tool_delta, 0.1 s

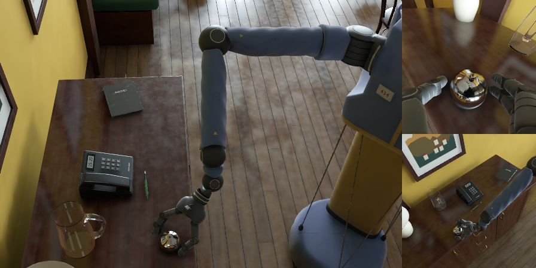R -79 1488 828, -56 63 -54, -75 -10 66, 96, tips 0 -60 177, 15 58 178, -15 58 178. Camera 1515, 2 74 67, 100 -2 0

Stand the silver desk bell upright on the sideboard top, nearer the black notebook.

R499500500500500500494t500503500i500499500m500499500
